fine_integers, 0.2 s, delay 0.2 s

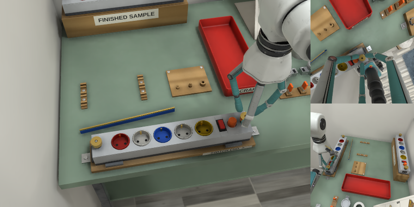R 441 -150 87, 0 0 -100, -91 -41 0, 26, tips 0 -19 199, 18 8 200, -18 10 200. Camera 125 138 645, 58 -14 -80, -27 -96 -2
44055,-15031,8696,26359,-17086,30,2626,0,-1855,19941,1773,764,20031,-1810,1009,20043

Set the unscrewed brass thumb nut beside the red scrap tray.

44056,-15003,7950,26383,-17084,40,3221,0,-2168,19946,1966,1071,19949,-1995,1112,19942
